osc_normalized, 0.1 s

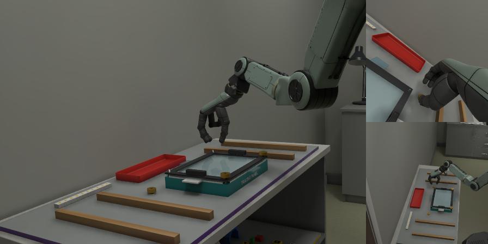R 486 -505 101, 1 0 -100, 94 -35 1, 34, tips 20 29 149, 31 82 150, 8 83 150, -13 48 80. Base. Camera 275 878 370, 22 -96 -15, -97 -22 -6

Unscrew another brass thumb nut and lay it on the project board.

[0.013, 0.122, 0.005, 0.000, 0.000, 0.000, 0.41, 0.000, 0.000, 0.000, 0.000, 0.000, 0.000, 0.000, 0.000, 0.000, 0.000, 0.000, 0.000, 0.000, 0.000, 0.000]
